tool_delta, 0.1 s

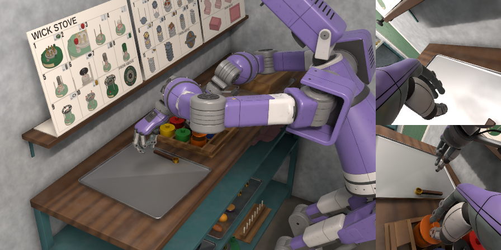R 44 843 1415, 0 100 0, -96 0 -29, 6, tips 15 32 124, 25 53 126, 6 54 125, -10 43 56. L -131 845 1296, 0 100 1, 87 0 50, 18, tips 15 -31 125, 24 -63 125, 6 -63 125, -10 -40 66. Base. Camera 924, 0 51 86, 100 -1 0

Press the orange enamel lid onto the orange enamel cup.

R499500502500500500494t502517494i497491497m499492496r500499501 L499494500500500491499t500500500i500500500m500500500r500501500 B500500500
